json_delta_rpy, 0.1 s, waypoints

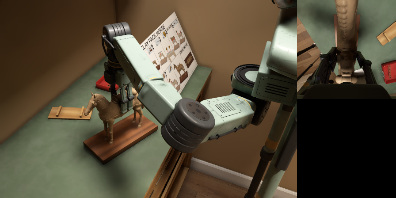R 626 113 174, 0 0 -100, 93 -38 0, 55. Base. Camera 228 809 792, 31 -74 -60, -91 -41 2

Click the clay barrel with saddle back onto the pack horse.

{"arm": {"position": {"x": 0.1, "y": 0.0, "z": -5.7}, "rotation": {"roll": -0.2, "pitch": -0.3, "yaw": -0.9}, "grip": 0.39}, "base": {"forward": -0.4, "left": 0.0, "turn_left": 0.0}}
